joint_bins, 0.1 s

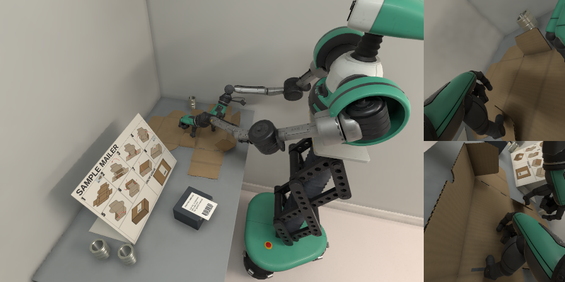R joints 19 21 -13 74 58 -69 -72, 487 -196 4, 8 -1 -100, 35 94 2, 35, tips 14 13 111, 15 81 112, 6 44 74, -10 40 66, -22 39 60. L joints 56 -1 -78 41 23 -25 29, 629 -77 54, 33 2 -95, -77 59 -25, 36, tips 15 -12 112, 15 -82 113, 6 -43 74, -10 -40 66, -22 -39 60. Torso joints 411. Base. Camera 317 809 878, 14 -71 -69, -98 -21 2

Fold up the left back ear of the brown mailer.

128 128 128 128 128 128 128 112 128 128 128 128 128 128 128 128 128 128 128 128 128 128 128 128 139 129 143 129 123 127 95 128 128 128 128 128 128 128 128 128 128 128 128 128 128 128 128 128 128 128
